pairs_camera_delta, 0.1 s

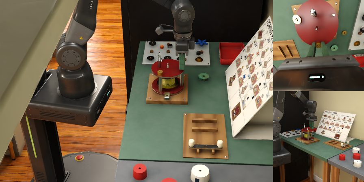R 176 -102 1724, 4 81 58, 12 -58 80, 19. Base. Camera 1041, -4 -81 -58

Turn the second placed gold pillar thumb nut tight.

position x=-1 y=+0 z=+1 rotation rx=+1.0 ry=+23.4 rz=+17.1 grip=-19 | base forward=+0 left=+0 turn_left=+0.0
